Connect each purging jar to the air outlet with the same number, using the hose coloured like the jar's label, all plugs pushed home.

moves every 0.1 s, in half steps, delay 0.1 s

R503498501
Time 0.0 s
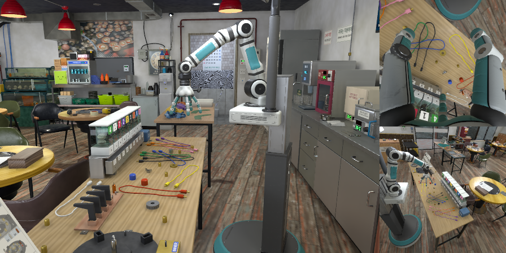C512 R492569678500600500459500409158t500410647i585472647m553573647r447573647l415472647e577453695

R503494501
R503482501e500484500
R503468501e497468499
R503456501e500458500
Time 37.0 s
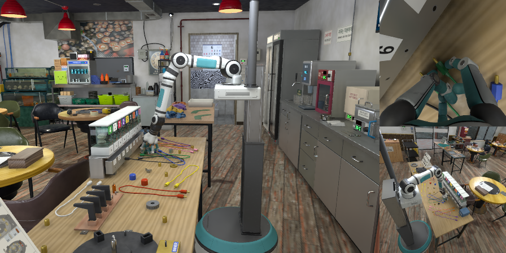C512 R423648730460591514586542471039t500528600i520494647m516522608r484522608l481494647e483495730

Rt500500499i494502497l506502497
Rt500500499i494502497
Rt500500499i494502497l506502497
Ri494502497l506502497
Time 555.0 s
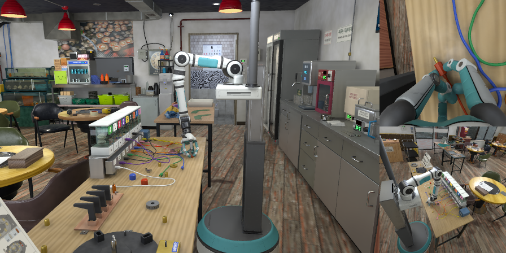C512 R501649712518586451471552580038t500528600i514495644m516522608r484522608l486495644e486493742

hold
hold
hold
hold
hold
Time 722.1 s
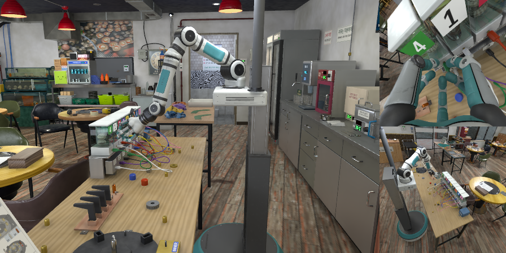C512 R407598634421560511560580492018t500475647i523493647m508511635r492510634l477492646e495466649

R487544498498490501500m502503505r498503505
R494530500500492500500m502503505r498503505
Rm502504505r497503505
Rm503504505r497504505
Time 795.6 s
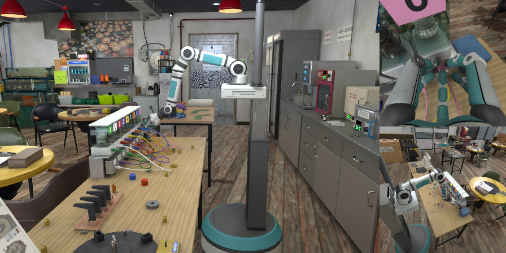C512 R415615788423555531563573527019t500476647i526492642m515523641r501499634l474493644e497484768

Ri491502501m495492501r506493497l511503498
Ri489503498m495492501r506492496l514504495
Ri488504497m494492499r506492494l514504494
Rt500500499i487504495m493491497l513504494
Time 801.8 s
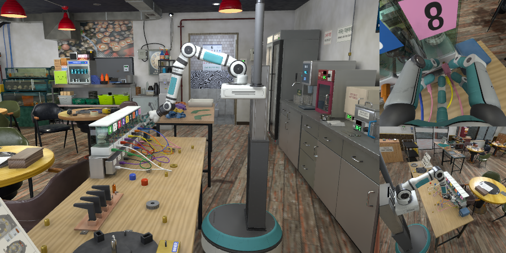C512 R414609785423555531563573527037t500476647i527496643m515523643r480519648l472496641e498478766

R503498503i497497502m499497503r505500499l506498502
R507504504r505499499l503498503
R511512507i498499501r503499499
R508520512l500499502
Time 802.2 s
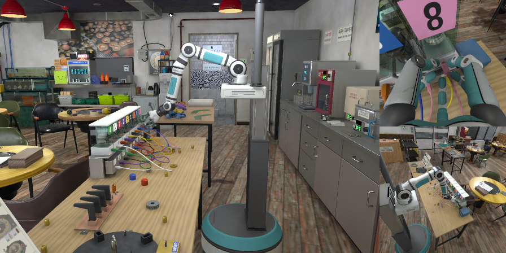C512 R415609785423555531563573527034t500476647i524493646m515521646r484521647l476494644e498479766

R504522513
R503522511
R503518510
R504510507
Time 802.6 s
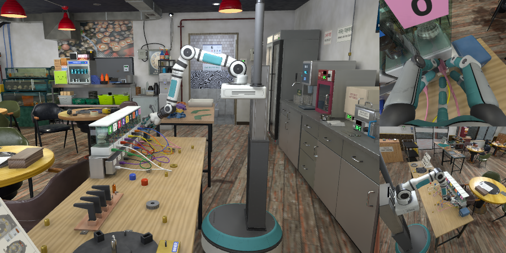C512 R415614788423555531563573527033t500476647i523492646m514520646r485520647l476493646e497483767

hold
hold
hold
Ri491503500m495492500r505492500l509502500
Ri485505494m492488495r509487494l515504495
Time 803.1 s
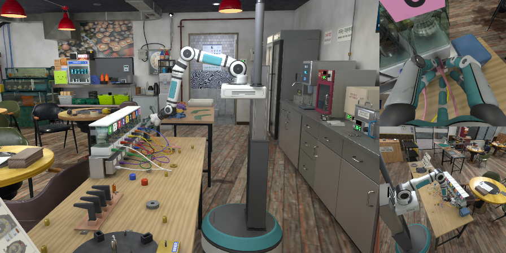C512 R416615788423555531563573527033t500476647i523492646m514520646r486520647l476493646e497484768

Ri485505493m491487494r510487493l515505494
Ri484505491m490487492r510486491l516505491
Ri484505490m491488493r509488492l517505489
Ri484505489m491488492r509488491l517505488
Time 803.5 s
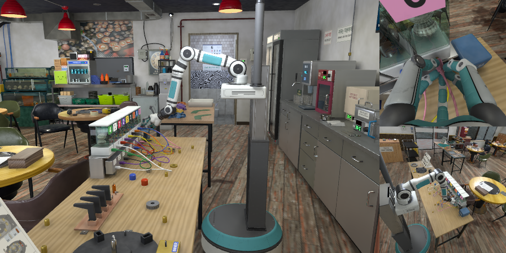C512 R416615788423555531563573527014t500476647i513495644m506508642r493508642l486495644e497484768

Ri484506489m491489491r510488490l517506488
Rt500501499
Rt500503498r510490491l515505490
Rt500504497
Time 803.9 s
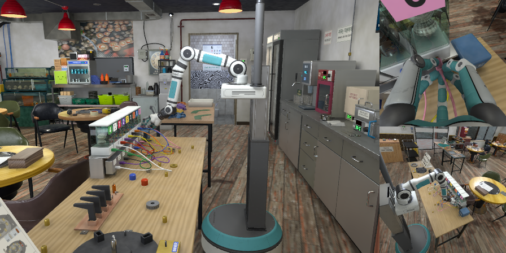C512 R416615788423555531563573527011t500474647i512495643m505505641r494506642l487495643e497484768

hold
hold
R494500502
R487500504
R482498503
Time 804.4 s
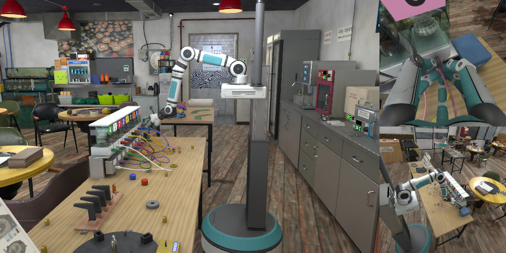C512 R416616788423555531563573527010t500476645i512495643m505505641r494506642l487496643e497484768

R476498505t500499502
R473498506t500499503
R469498507t500499504
R464498507
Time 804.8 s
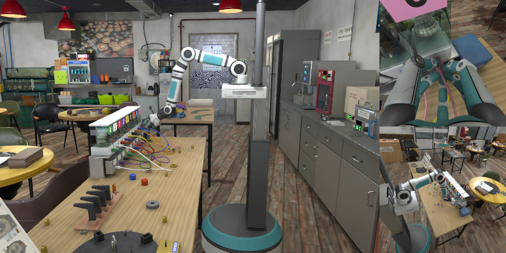C512 R415616788423556531563573527012t500476647i512497642m504507641r495508642l487498642e496485768

R461498508
R461498508t500500499
hold
hold
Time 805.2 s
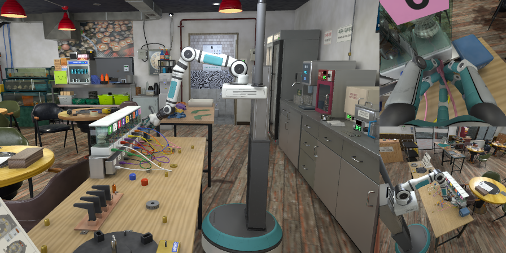C512 R414616788423556531563572527013t500477647i512499641m505508642r496509643l487500641e496486768

Rt500499499
Rt500499499
Rt500499498
R463492509
R461486510t500501499
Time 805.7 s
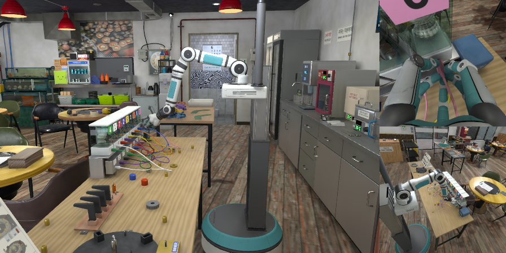C512 R414616788423556531564572527013t500476645i512499641m505508641r496509643l487501641e496486768

Rt500502501
hold
Rt500499502
Rt500498502
R470492505t500498502
R478494503
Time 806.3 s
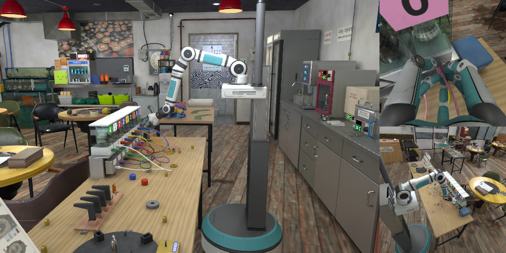C512 R413615789424557531564572527014t500475647i512499642m505508642r496510643l487502641e496485768

R488496502t500501500
R498498501t500502498
R506496500
Rt500501499
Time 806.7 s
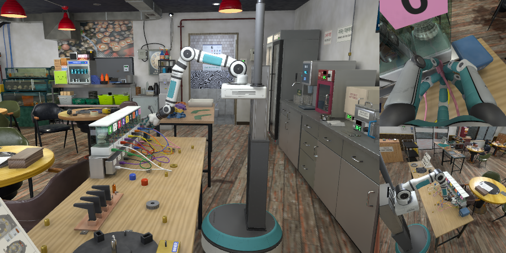C512 R413615789423556531563572527013t500475648i512497642m505507642r496509643l487500641e496485768

R504496499t500502499
Rt500503498i485505490
R502496499t500504498l516502491
Rt500505498i501500497m503504500r495504503l499499498
Rt500505498i509497500m505508500r491508502l492496500
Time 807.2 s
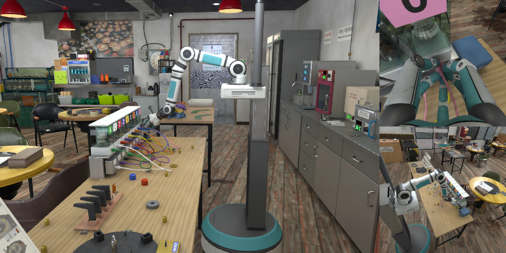C512 R414615789423555531563573527011t500476646i512496642m505506642r496508643l487499642e496484768

Rm505508500l492495500
Rt500503499i508496499m506507500r492510503l492494499
Rt500499501i509497499m507508501l492497499
Rt500496502i507498500m506507501r498504502l492498500
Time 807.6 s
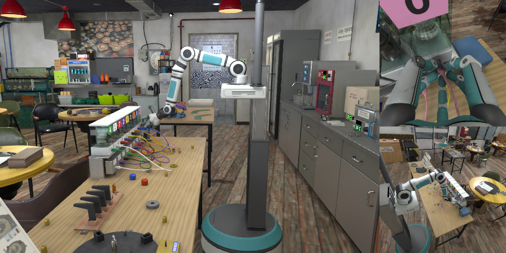C512 R414615788423555531563573527024t500480645i521493641m511514642r487517646l479494640e497484768

Rt500493503l495500501
Rt500492503m501502501
Rt500496501i500500502m500501501l500500502
Rt500501500i498501503m499500503l502500503
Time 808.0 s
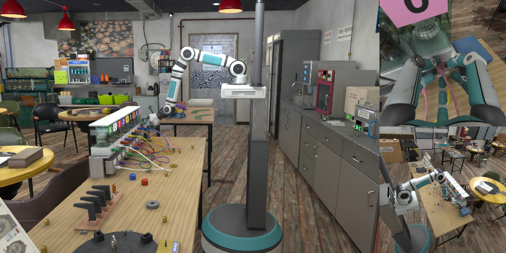C512 R414615789423555531563573527035t500473648i526492641m516520643r486520647l473494641e497484768

Rt500503499i496501503l505500503
Rt500503499i497501503m499499502l504499503
Rm499499501l502499503
R502492499500502500500
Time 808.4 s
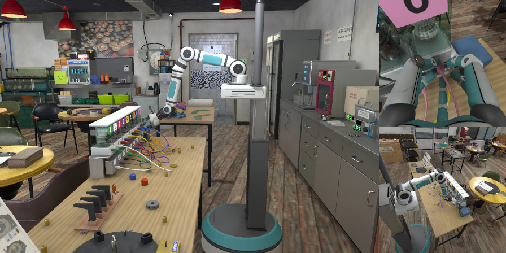C512 R414615789423555531563573527034t500475647i524492646m515520646r486520647l476493645e497484768

R507466489500508500500
R512440478500516500500
R521430481496522499500
R531432491493524498500
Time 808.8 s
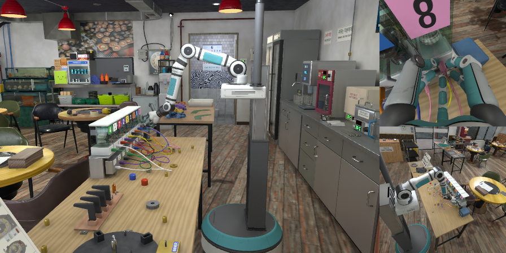C512 R415608786425555536564573523033t500475647i524493646m514520646r486520647l476493647e499478764

R541436511491528497500
R547442525489532497500
R552446532489534497500
R554448534489532497500
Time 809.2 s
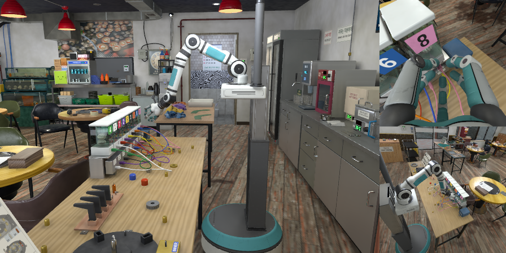C512 R423595787434559546569573504033t500475647i523493646m514520646r486520647l476493647e506464761

R555448536487528500500
R556446539487522500500
R561444544487506498500
R561444544489492497500
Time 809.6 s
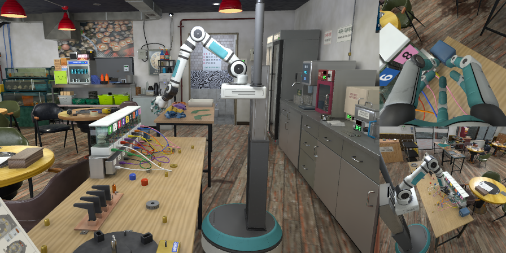C512 R437582796445566552568571482033t500475647i523493646m514520646r486520647l476493647e519447765

R556452539491488499500
R545462532494490500500
R526478517
R510492505500498500500
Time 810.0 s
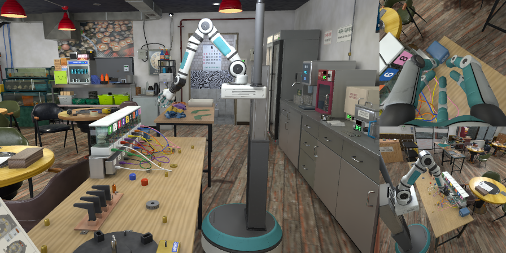C512 R447573803442569544570569483033t500475647i523493646m514520646r486520647l476493647e528439770

hold
hold
Ri500500501m500500501
Rt500491503i509497504m506508504r494508503l491497503
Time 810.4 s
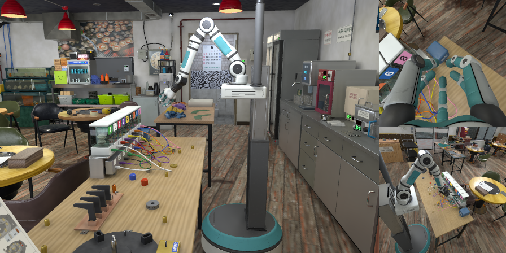C512 R448573803442569544570569484033t500475647i523493646m514520646r486520647l476493647e530438771

Rt500472506i529490506m518525506r482524506l472491506
Rt500452505i545485504m528539504r470542503l454485504
Rt500448498i544486500m527537500r468543497l456486500
Rt500467496i537488495m523531495r478531495l464488495
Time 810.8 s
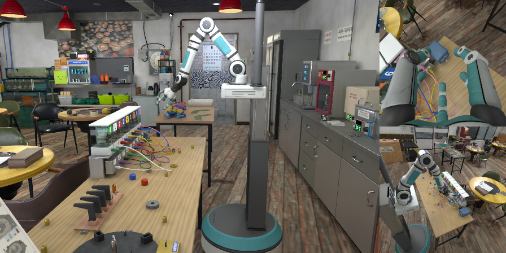C512 R448572803442569544570569484121t500430653i563480653m539554653r459556652l437480653e530438771

Rt500480494i523493494m514519494r488517494l477492494
Rt500490496
hold
Ri502499499
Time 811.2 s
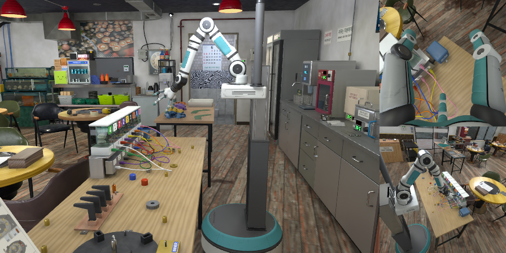C512 R448572803442569544570569484158t500410647i585473647m552572647r448572647l415472647e530438771

hold
Rt500501500
hold
hold
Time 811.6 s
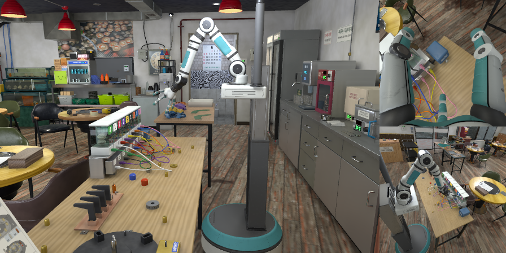C512 R448572803442569544570569484158t500410646i586472647m553573647r447573646l414472647e530438771

hold
hold
hold
hold
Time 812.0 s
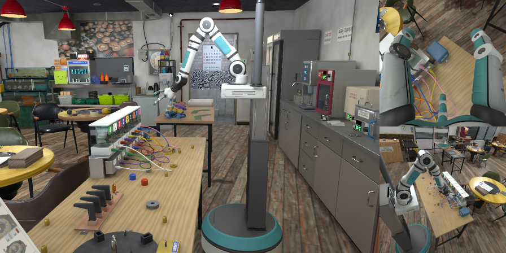C512 R448572803442569544570569484158t500410646i586472647m553573647r447573646l414472647e530438771

hold
hold
hold
hold
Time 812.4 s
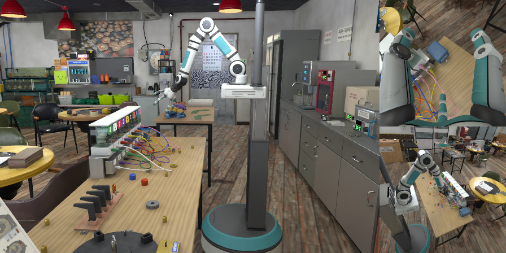C512 R448572803442569544570569484158t500410646i586472647m553573647r447573646l414472647e530438771

done
